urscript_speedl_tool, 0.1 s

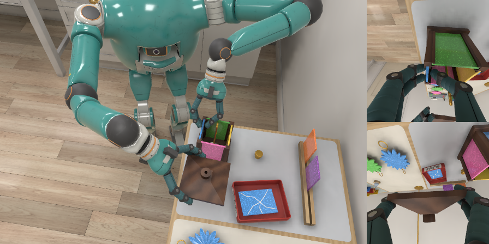R 35 715 313, 70 69 -17, 23 0 97, 110, tips 0 -65 145, 12 60 146, -12 63 147. L 76 776 526, -17 85 -51, 97 5 -24, 8, tips 0 14 145, 12 -11 147, -12 -11 146. Base. Camera 1691, 1 83 56, 100 -1 0

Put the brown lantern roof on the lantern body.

speedl(in_tool([0.000, 0.000, 0.000, 0.00, 0.00, 0.00]), a=5) # right
rq_move(63) # right
set_thumb([0.000, 0.000, 0.000]) # right
set_index([0.000, 0.000, 0.000]) # right
set_middle([0.000, 0.000, 0.000]) # right
speedl(in_tool([0.019, 0.124, -0.152, -0.08, 0.28, -0.45]), a=5) # left
rq_move(177) # left
set_thumb([0.000, 0.025, 0.000]) # left
set_index([0.000, -0.033, -0.003]) # left
set_middle([0.000, -0.025, 0.000]) # left
set_base([0.000, 0.000, 0.00])
